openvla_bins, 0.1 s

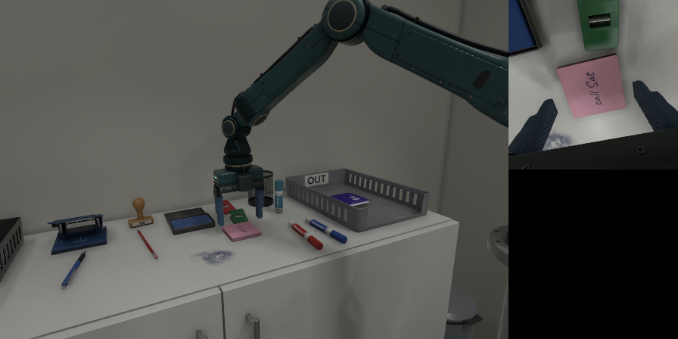R -34 115 758, 3 97 24, 91 -12 39, 90. Camera 328, -3 -97 -23

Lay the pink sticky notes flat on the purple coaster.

128 130 128 128 128 128 209
